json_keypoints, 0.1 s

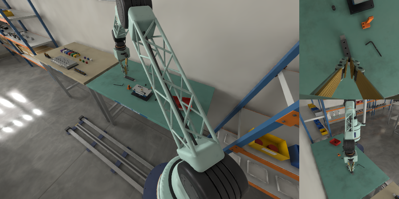R 1016 83 65, 0 0 -100, -24 97 0, 9. Base. Head -21 48. Camera 54 182 686, 63 -24 -74, -35 -94 0
{"arm": {"points": [1015.7, 82.1, 185.0, 1019.3, 68.7, 65.0, 1012.4, 96.5, 65.1]}, "base": [0.0, 0.0, 0.000], "head": [-0.359, 0.834]}

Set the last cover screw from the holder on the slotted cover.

{"arm": {"points": [991.7, 74.2, 219.0, 994.6, 61.9, 99.0, 988.4, 87.4, 99.1]}, "base": [-0.1, -0.1, 0.000]}
